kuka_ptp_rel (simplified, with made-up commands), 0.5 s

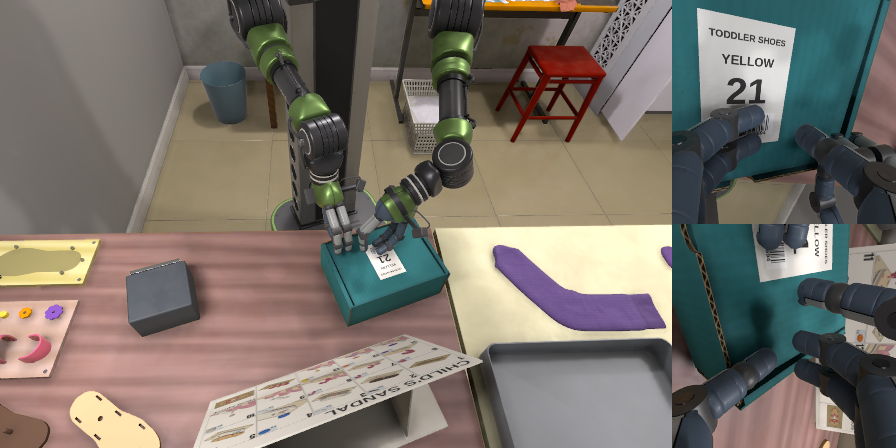R joints -5 -15 97 -1 -76 6, 466 -198 109, 72 -1 -69, 69 -1 72, 11, tips 0 -14 145, 12 15 147, -12 14 146. L joints -27 14 60 70 -56 85, 492 -136 113, 5 -41 -91, 3 -91 42, 23, tips 0 17 145, 12 -23 148, -12 -24 148. Torso joints 808. Base. Camera 887 -407 795, -55 26 -79, 38 93 4

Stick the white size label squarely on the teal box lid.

R: PTP_REL {A1 -0.07, A2 -0.05, A3 0.06, A4 -0.03, A5 0.00, A6 0.07}
R: GRIP(19.4)
R: SET_thumb({thumb_x 0.0, thumb_y -2.0, thumb_z 0.3})
L: PTP_REL {A1 2.49, A2 9.93, A3 -15.31, A4 3.38, A5 -0.65, A6 -7.33}
L: GRIP(21.5)
L: SET_index({index_x 0.0, index_y 4.9, index_z -0.9})
L: SET_middle({middle_x 0.0, middle_y 6.1, middle_z -0.2})
SET_base({forward -0.3, left 0.0, turn_left -0.01})
